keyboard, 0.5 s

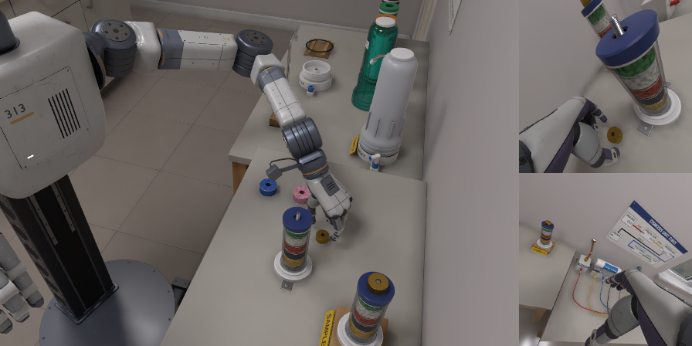R -275 384 254, 0 100 0, 81 0 -58, 96, tips 15 -12 123, 21 106 124, 4 106 125, -13 107 122, -28 104 102. L 153 761 626, 0 100 0, -67 0 74, 34, tips 15 -12 125, 15 -77 125, 6 -44 74, -10 -40 66, -21 -39 59. Base. Camera 800, 0 68 73, 100 -1 0

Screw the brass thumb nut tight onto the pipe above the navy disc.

L> f21 x11 thumb 0 -7 0 index 0 7 0
